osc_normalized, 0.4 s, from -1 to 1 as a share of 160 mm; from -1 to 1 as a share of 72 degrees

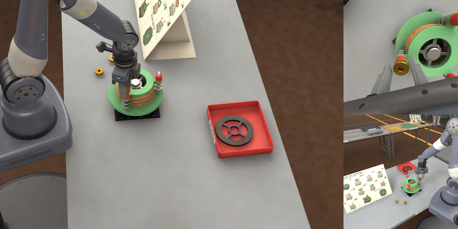R 363 -21 945, 1 0 -100, 65 76 0, 38. Base. Camera -95 -1137 2277, 31 56 -77, 90 -44 5

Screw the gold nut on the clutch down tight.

[0.002, 0.003, -0.002, 0.000, 0.001, 0.254, 0.31, 0.000, 0.000, 0.000]
